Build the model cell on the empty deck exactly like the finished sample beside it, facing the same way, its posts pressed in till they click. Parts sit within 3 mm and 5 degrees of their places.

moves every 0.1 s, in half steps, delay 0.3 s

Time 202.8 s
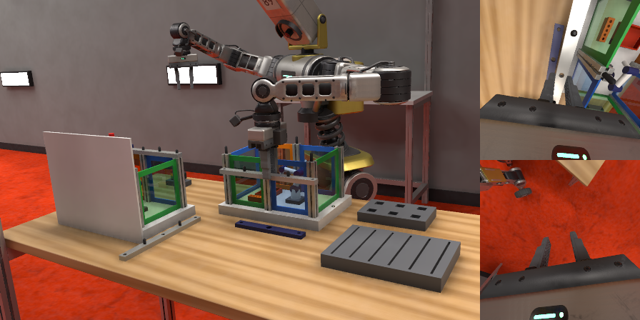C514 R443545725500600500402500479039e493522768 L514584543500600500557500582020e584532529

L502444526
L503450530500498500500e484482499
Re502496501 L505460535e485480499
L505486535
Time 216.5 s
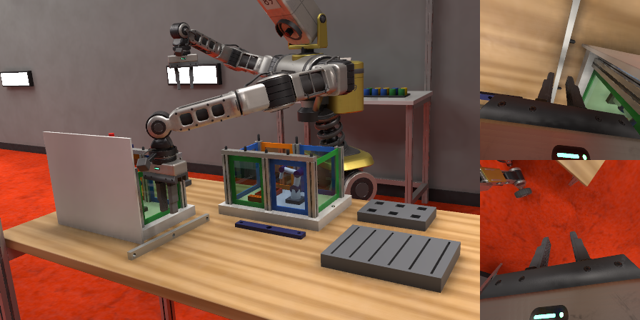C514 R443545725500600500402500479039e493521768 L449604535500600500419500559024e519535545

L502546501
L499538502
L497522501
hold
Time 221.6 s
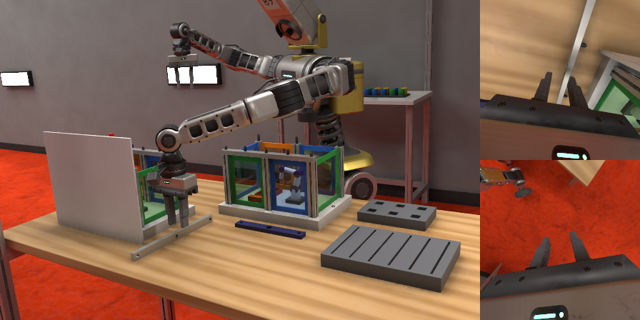C514 R443545725500600500402500479039e493521768 L454612532500600500419500559032e523539542

L494516504
L499506502
hold
L500500500500500500468
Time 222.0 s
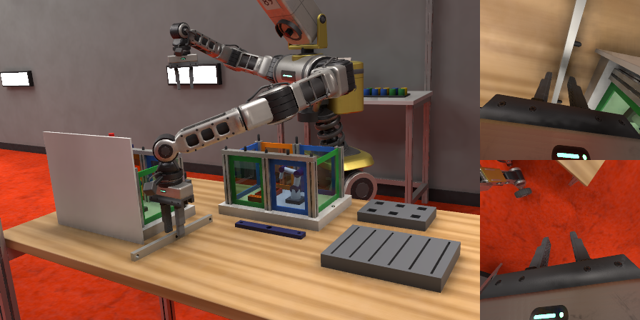C514 R443545725500600500402500479039e493521768 L452618534499600501420499559032e520542545

hold
L500500500
hold
hold
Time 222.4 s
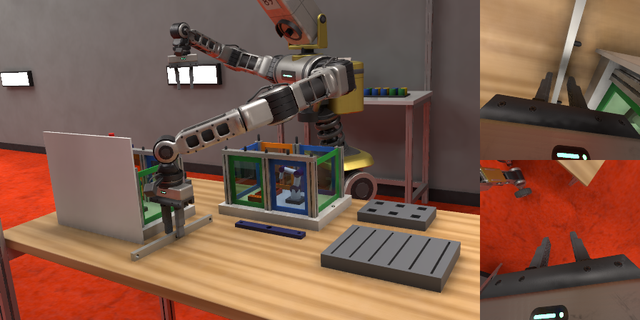C514 R443545725500600500402500479039e493521768 L451618534499600501420499559011e520542545

hold
L501498498504500508500
L503498499511500516500
L503500497518500523500
L503498497520500528500
L503498497522500528500
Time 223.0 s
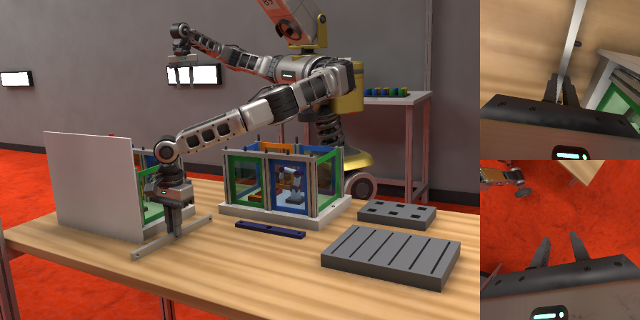C514 R443545725500600500402500479039e493521768 L452617534495600503420494559012e524542542

L503498497522500528500
L503498497522500528500
L503498497522500530500
L505500497522500528500
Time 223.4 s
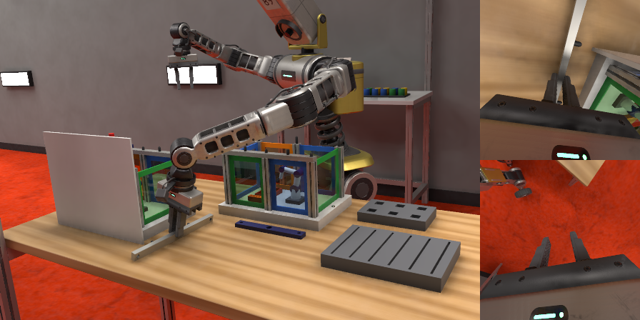C514 R443545725500600500402500479039e493521768 L452617533475595519424469557012e535545536

L505500497520500528500
L503500497517500525500
L503500497515500520500
L501500498509500511500
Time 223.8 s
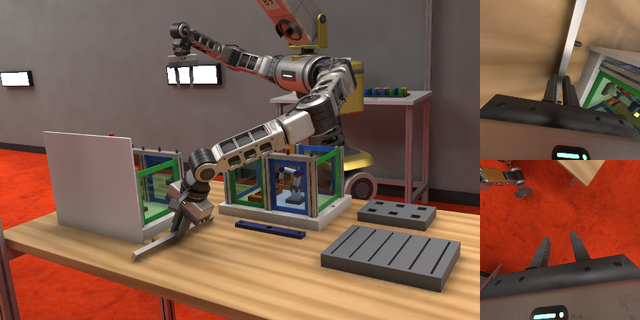C514 R443545725500600500402500479039e493521768 L453617533455583534433444549012e545550533

hold
hold
L500498500500500500514
L500498500500500500504
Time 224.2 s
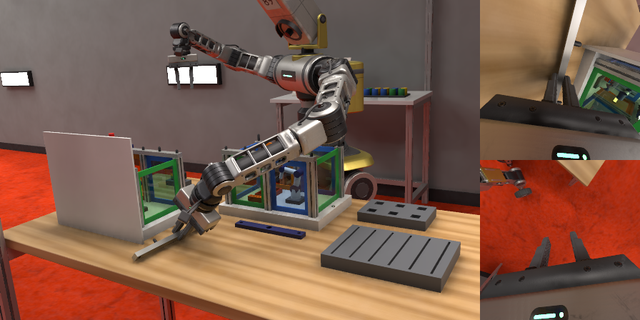C514 R443545725500600500402500479039e493521768 L454617532445574540441432544012e548553532

hold
L503500499
L508500496
L511500493
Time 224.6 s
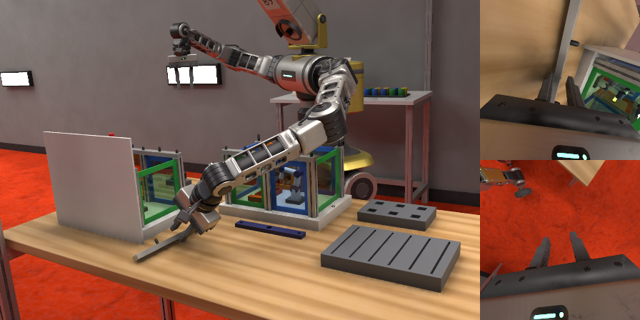C514 R443545725500600500402500479039e493521768 L454617532445574540441432544016e548553532

L511498491
L513498492
L514496490
L512488489
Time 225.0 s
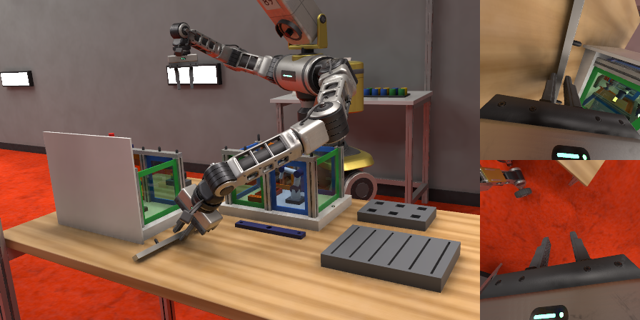C514 R443545725500600500402500479039e493521768 L455617531445574540441432544016e549552532

L509480492499500497500
L503482499491500489500
L496488505484500478500
L492492506480500472500
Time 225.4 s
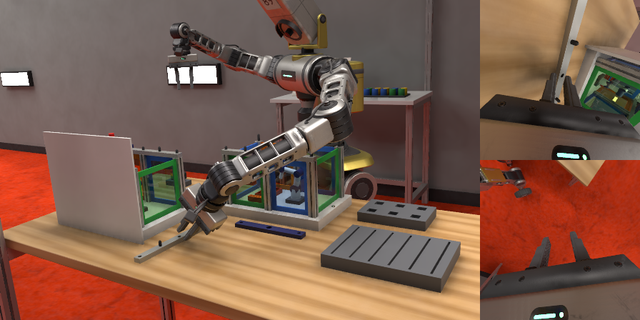C514 R443545725500600500402500479039e493521768 L458615529446574540441432544016e552551531

L492494504478500470516
L494494504477500469500e452470511
L494494504477500469500
L494496504477500469500
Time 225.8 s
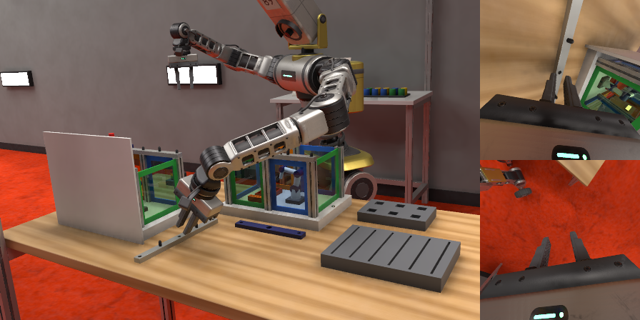C514 R443545725500600500402500479039e493521768 L457612529459586530431449551018e545546531

L494500504477500469500
L494500504480500472500
L494500504483500475500
L497500503485500480500
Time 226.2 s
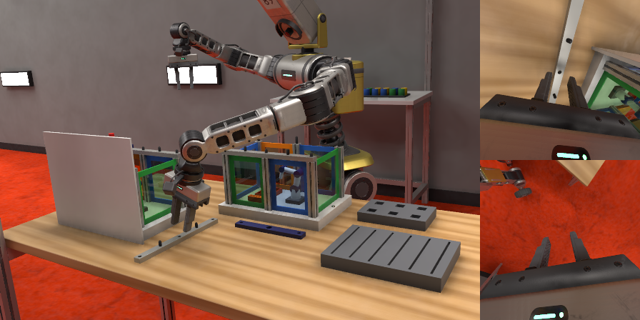C514 R443545725500600500402500479039e493521768 L456611530481597514422477558032e534541536

L497500501489500488500
L498500499494500494500
hold
hold
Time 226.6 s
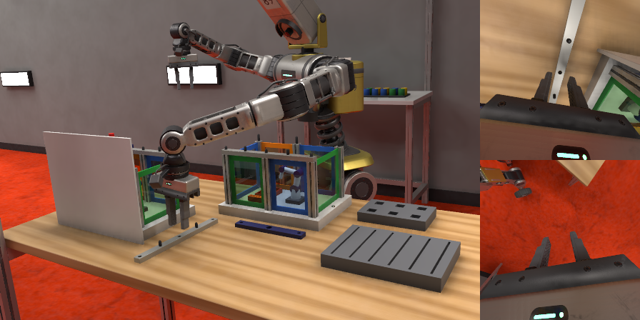C514 R443545725500600500402500479039e493521768 L455611531498600502420498559032e525539541

L499518502
L499536502
L499542502
L500538500
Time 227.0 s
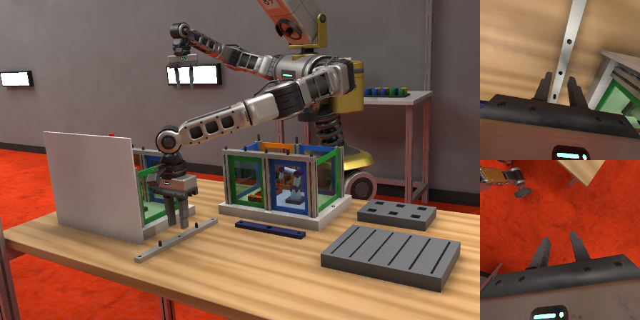C514 R443545725500600500402500479039e493521768 L455612531500600500420500559032e524540542

L500522500
hold
L499500502
L499500502500500500468
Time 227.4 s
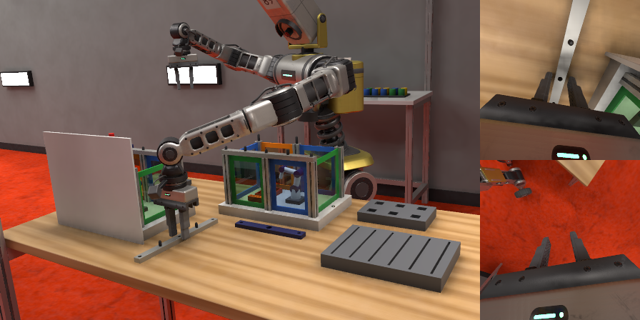C514 R443545725500600500402500479039e493521768 L455620531500600500420500559032e522544544

hold
L500500500
hold
hold
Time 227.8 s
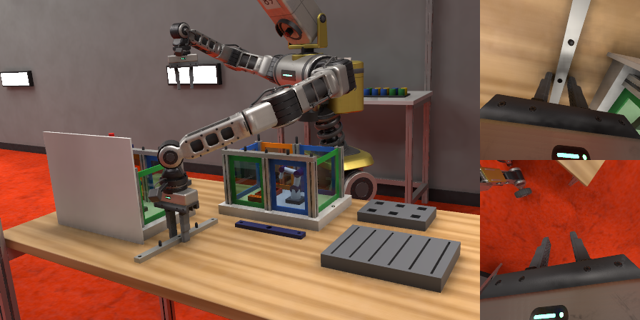C514 R443545725500600500402500479039e493521768 L455620531500600500420500559019e522544544

hold
L500478500
L502454501500502500500
L504426506500506500500
L508404513500508500500
L511390518500512500500
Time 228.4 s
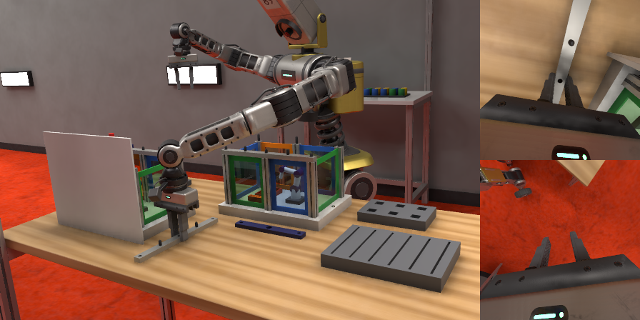C514 R443545725500600500402500479039e493521768 L455617531500600500420500560020e523541542

L514384521501514498500
L516382522501516498500
L516382522500516500500e515444494
L515382524502516501500
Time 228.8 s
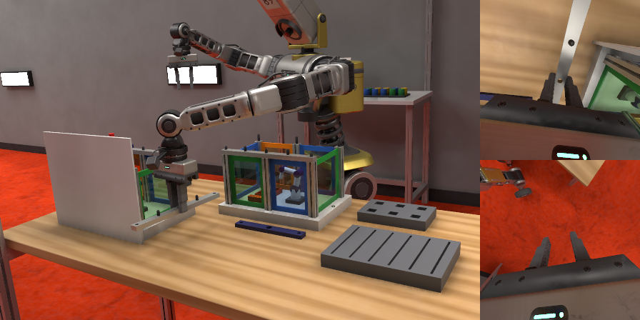C514 R443545725500600500402500479039e493521768 L457596534500600500425500566020e529531538

L515382524501516498500
L515384524501516498500
L515392526500518500500
L516418527500518500500
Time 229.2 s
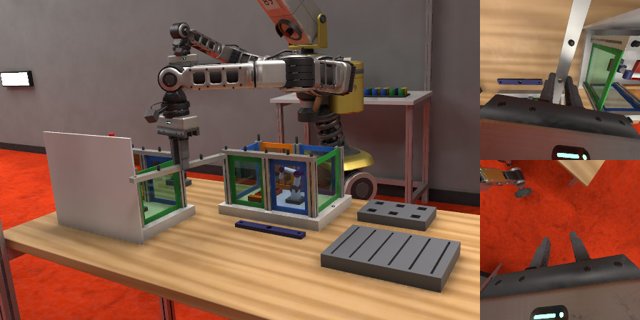C514 R443545725500600500402500479039e493521768 L460570540500600500433500574020e532520537

L518446527500520500500
L521476532501522498500
L525494538501526498500
L534506551500536500500
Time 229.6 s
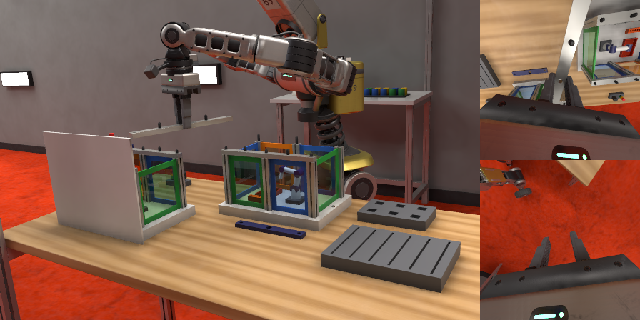C514 R443545725500600500402500479039e493521768 L464549545500600500444500583020e533513539

L542510564500546500500
L549512575500552500500
L555514583502556501500
L558516587503560499500e513500494
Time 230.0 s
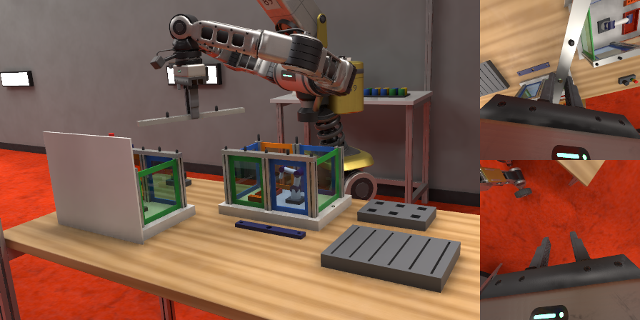C514 R443545725500600500402500479039e493521768 L470548555500600499466501594020e537513536

L558514587501562498500
L555514588501560498500
L557516588501560498500
L557516588503560499500
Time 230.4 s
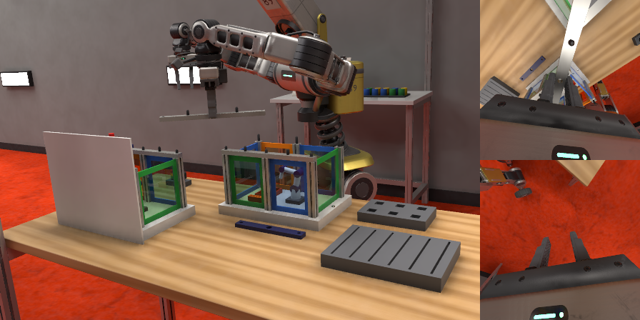C514 R443545725500600500402500479039e493521768 L482551574500600500510500600020e540514535

L557514588503560499500
L554514585500560500500e468488519
L553514583500558500500e461484527
L546512572501550498500
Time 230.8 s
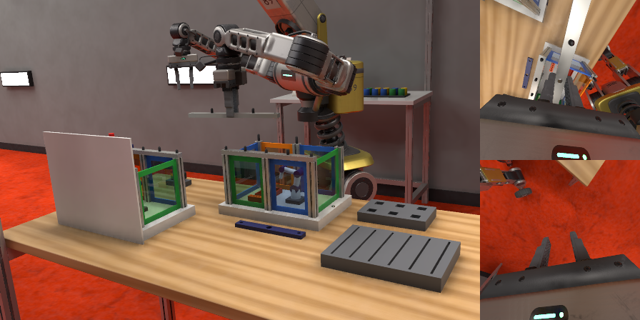C514 R443545725500600500402500479039e493521768 L494555593500600500553500585020e536513537

L537508559503540499500
L528506543503528499500
L518504529501518498500
L508502515500510500500
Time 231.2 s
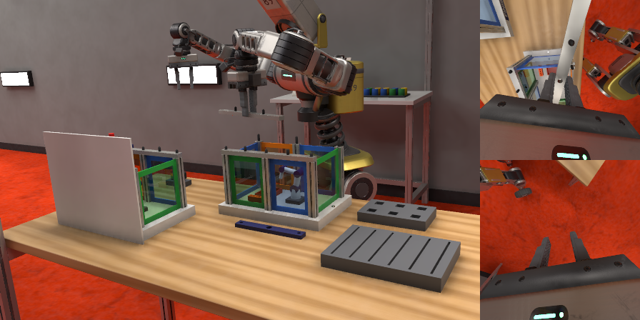C514 R443545725500600500402500479039e493521768 L505558610500600499582501557020e527511543

hold
L500500500
hold
B500500501
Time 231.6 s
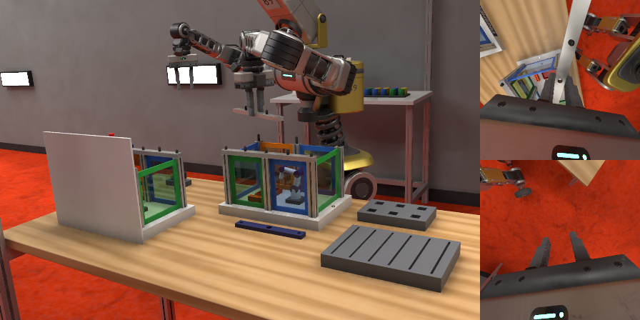C514 R443545725500600500402500479039e493521768 L509558615500600500589500546020e525510545

B500500508
B500500521
B500500535
R499500497 B500500548
R499500497 B500500559
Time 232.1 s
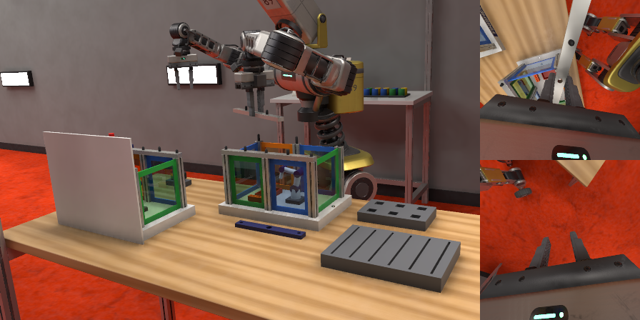C514 R442545723500600500403500477039e490521766 L509558614500600500588500548020e528510544

B500500566
R501500498 L503498499 B500500570
B500500570
B500500567
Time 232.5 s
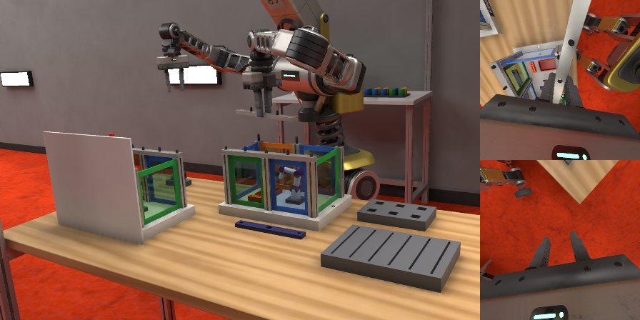C514 R433545703500600500408500462039e472521751 L517559606500600500579500561020e548510540

L500500500 B500500561
B500500552
B500500541
R499500502 B500500527
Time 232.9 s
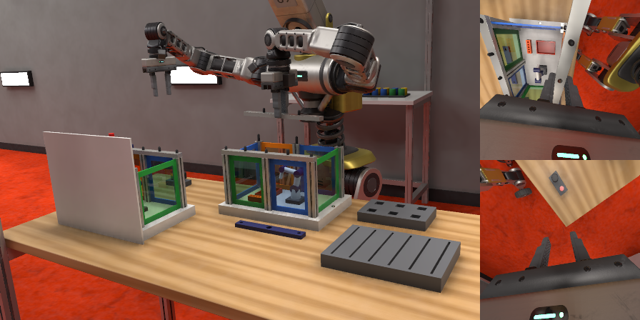C514 R427545674500600500418500443039e455521730 L529558597500600500565500576020e573510539

L497500501 B500500512
R499500504
hold
hold
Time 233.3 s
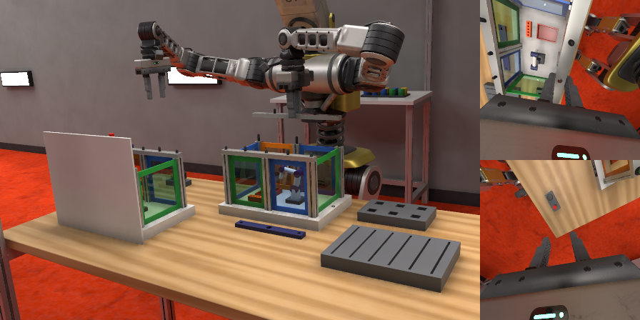C514 R426545659500600500425500434039e449521720 L536558594500600500556500583020e584510540

hold
L500514500
L502528501
L503536499
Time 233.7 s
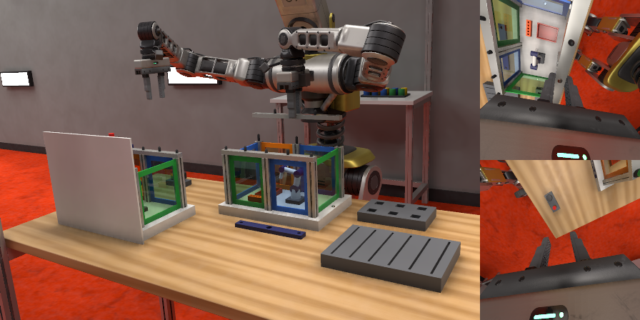C514 R426545660500600500424500435039e449521721 L536559594500600500556500583020e583510540

L503540499
L502538501
L500530500
L500516500
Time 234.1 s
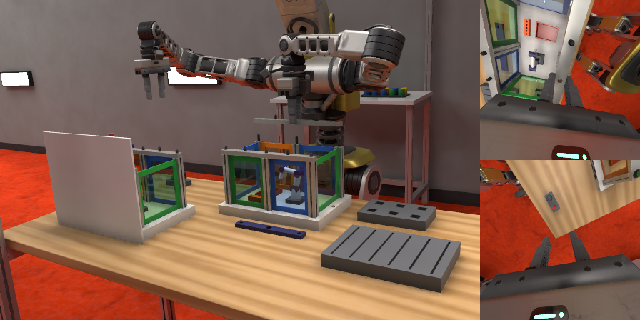C514 R426545660500600500424500435039e449521720 L536565594500600500556500583020e583514539

hold
hold
hold
L500500500500498500500
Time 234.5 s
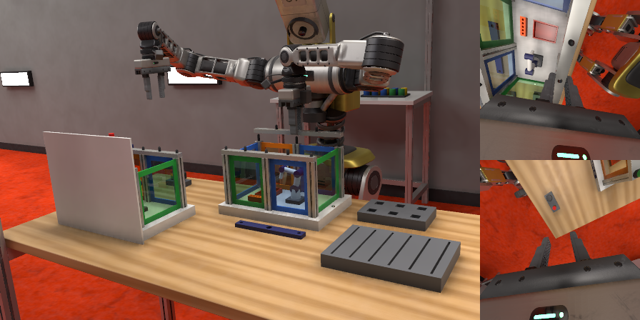C514 R426545660500600500424500435039e449521720 L536571594500600500556500583020e583517539

L500502500
L500506500
L500508500
L500510500
L500510500
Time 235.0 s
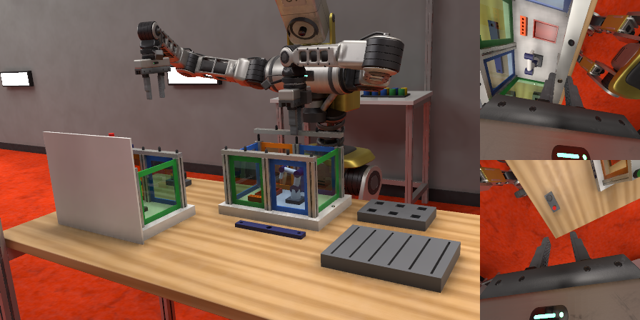C514 R426545660500600500424500435039e449521720 L536571594500600500555500583020e582517539

L500510500
L500510500
L500512500
L500512500
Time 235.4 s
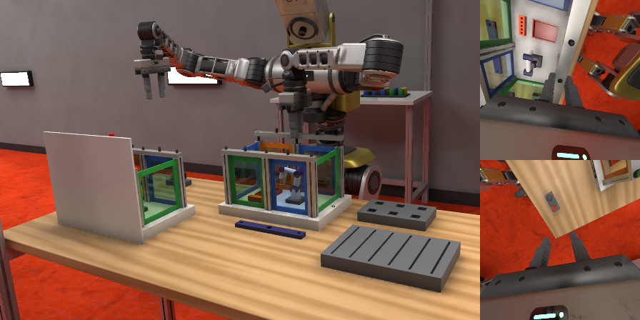C514 R426545660500600500424500435039e449521720 L536573594500600500555500583020e582518538

L500510500
L500510500
L500510500
L500508500
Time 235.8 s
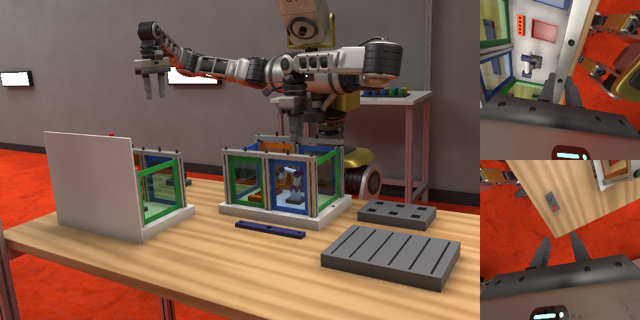C514 R426545660500600500424500435039e449521720 L536576594500600500555500583020e582520538

L500500500
hold
hold
hold
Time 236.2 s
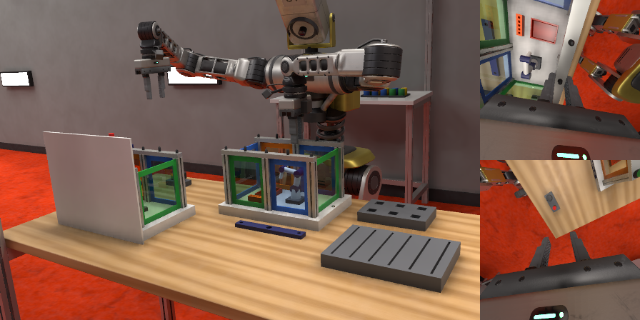C514 R426545660500600500424500435039e449521720 L536577594500600500555500583020e582521538

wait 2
L500500500500500500514
L500500500500500500512
hold
L500488500
L500468500
L494456487
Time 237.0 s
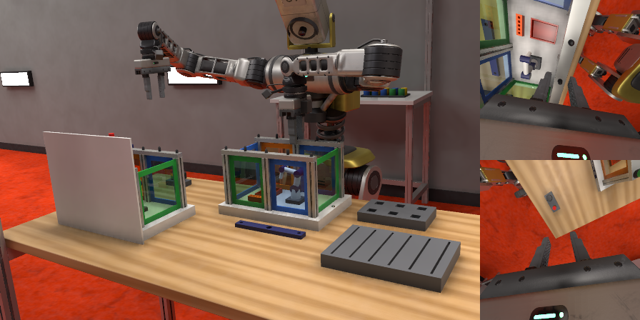C514 R426545660500600500424500435039e449521720 L536577594500600500555500583032e582521538

L485458470500500500506
L473468442
L461482415
L454494398
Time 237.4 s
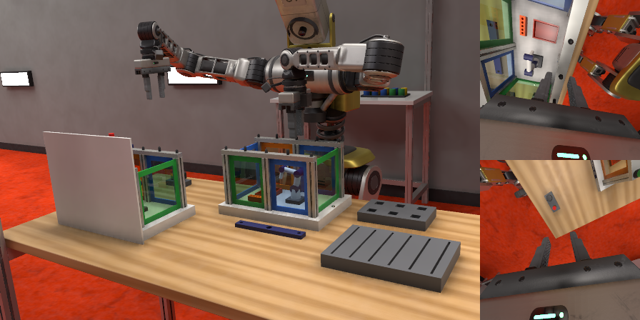C514 R426545660500600500424500435039e449521720 L535570592500600500555500583032e584517538

L452500391
L451504393e503506499
L455506401
L462506418
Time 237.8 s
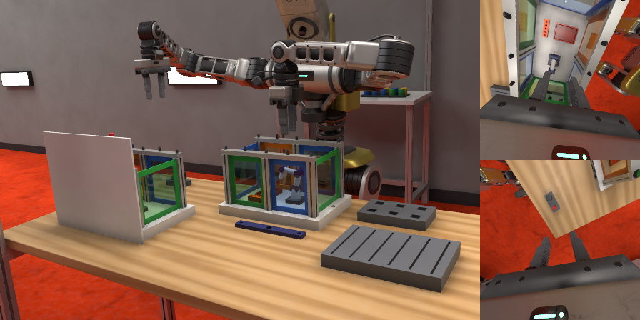C514 R426545660500600500424500434039e449521720 L527567573500600500555500583038e589520537

L468510437
L472522444
L473536442
L477548450
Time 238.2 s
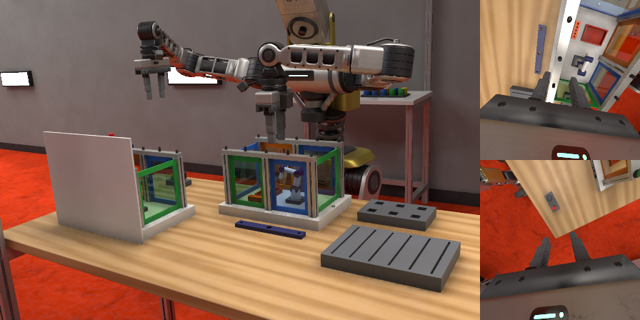C514 R426545660500600500424500435039e449521721 L518568552500600500555499583038e587522537

L482554465
L489558477
L490562484
L494562487
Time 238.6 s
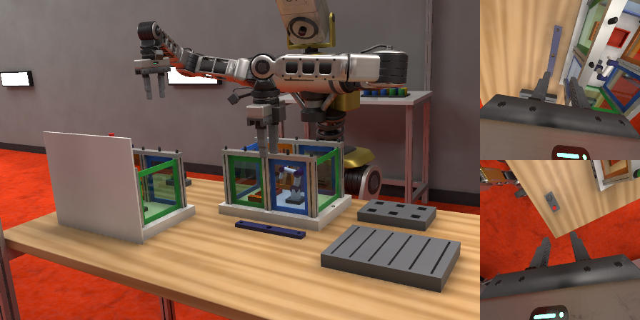C514 R426545660500600500424500435039e449521721 L513576541500600500555500583038e584526537

L497562491
L497560495
L498558499
L500560500
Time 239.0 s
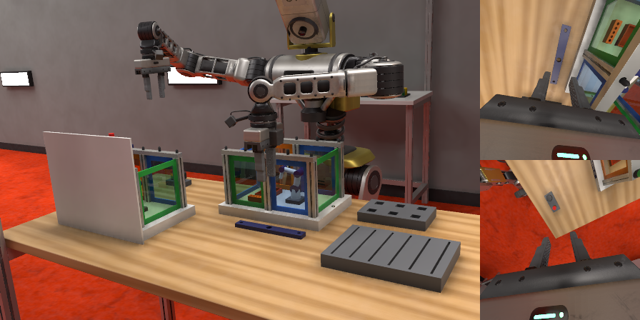C514 R426545660500600500424500435039e449521721 L511590538500600500555500583038e583533537

L500560500
L500554500
L500548500e493512502
L500534500e493510502
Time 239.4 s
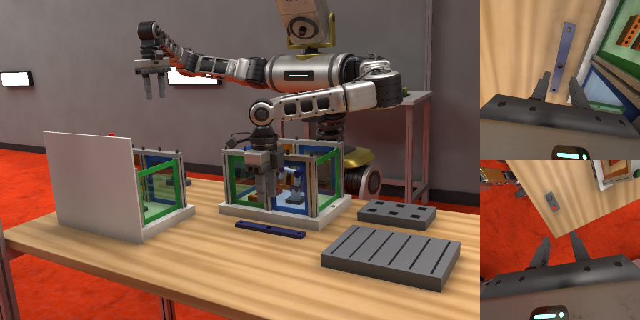C514 R426545660500600500424500435039e449521721 L511603537500600500555500583038e582539537

Le497508501
hold
hold
L500502500
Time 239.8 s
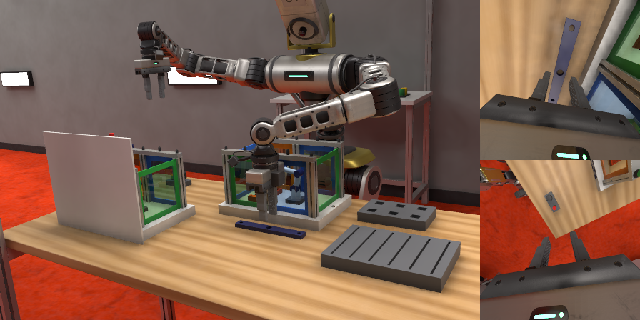C514 R426545660500600500424500434039e449521721 L511612537500600500555500583038e581541538

L500516500
L502532501
L502538501
L500534500
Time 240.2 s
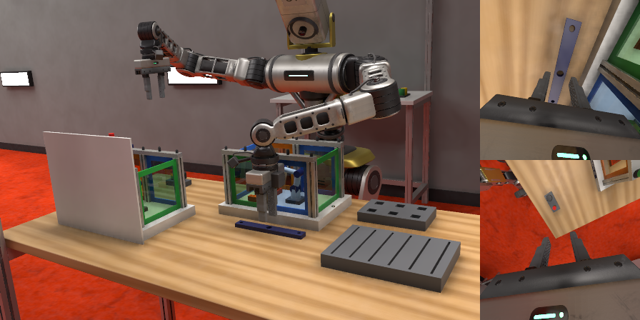C514 R426545660500600500424500435039e449521721 L511614537500600500555500583038e581542538

L500520500
hold
hold
L500498500500502500462
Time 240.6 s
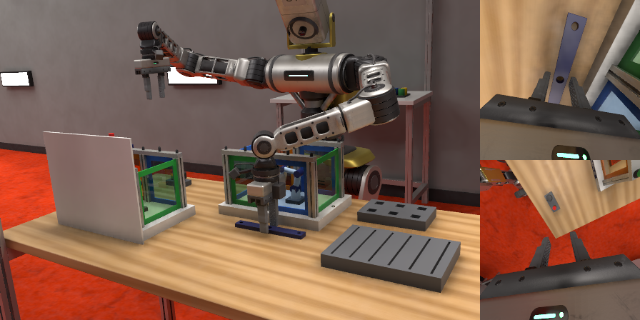C514 R426545660500600500424500435039e449521721 L511620537500600500555500583038e580545538

hold
hold
hold
hold
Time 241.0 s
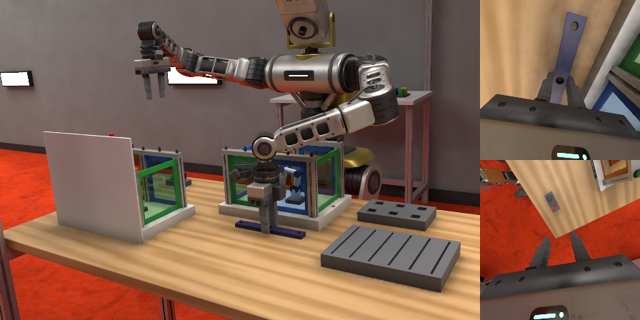C514 R426545660500600500424500435039e449521721 L511620537500600500556500583025e580545538

hold
L498478499
L498452499
L500424500
L502402501
L501386503500498500500
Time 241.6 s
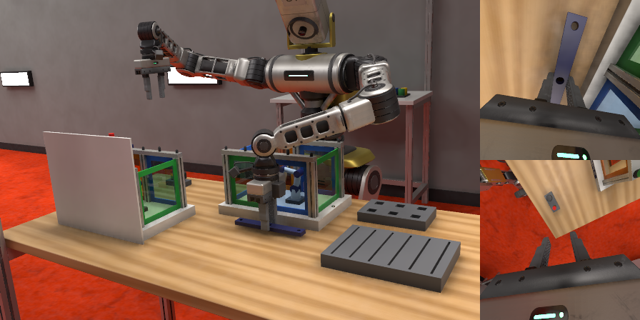C514 R426545660500600500424500435039e449521721 L511615537500600500556500583025e581543538

Re500502500 L500384506501494498500e503444497
L500398513501488498500
L500416519501482498500
L501434522500480500500
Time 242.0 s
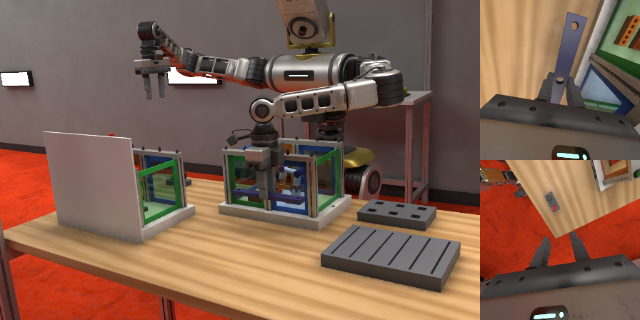C514 R426545660500600500424500434039e449521721 L511592538500600500554500584025e583532537

L499448521500480500500
L499448523500478500500
L499444527500476500500
L502456526500476500500
